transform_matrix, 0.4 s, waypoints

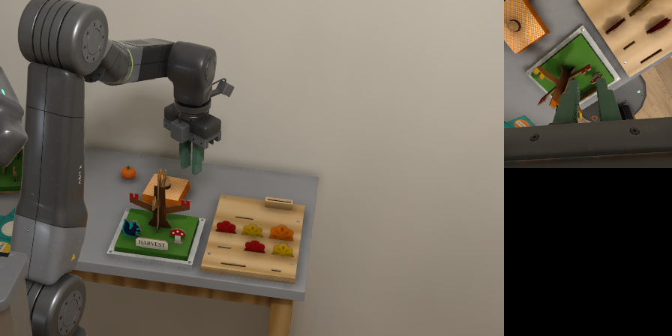R 478 -174 168, 0 0 -100, -54 -84 0, 20. Base. Camera -857 -395 1102, 82 6 -57, 12 -99 6
matrix: 0.840 -0.542 0.004 0.478 -0.542 -0.840 0.001 -0.174 0.003 -0.003 -1.000 0.168; gripper: 0.020
base: 0.000 0.000 0.000

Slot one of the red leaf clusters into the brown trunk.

matrix: 0.298 -0.955 0.002 0.487 -0.955 -0.298 0.004 -0.239 -0.003 -0.003 -1.000 0.093
